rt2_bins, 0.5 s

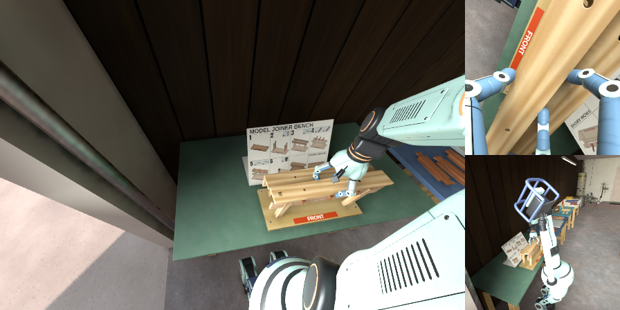R 245 -190 223, -1 0 -100, 100 -1 -1, 72, tips 0 -47 146, 37 22 146, -36 22 146. Base. Head -10 52. Camera 47 197 709, 61 -11 -79, -17 -99 0

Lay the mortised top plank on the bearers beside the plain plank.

0 128 129 125 129 124 126 152 128 128 128 128 128 128 128 128 128 128 128 128 128 128
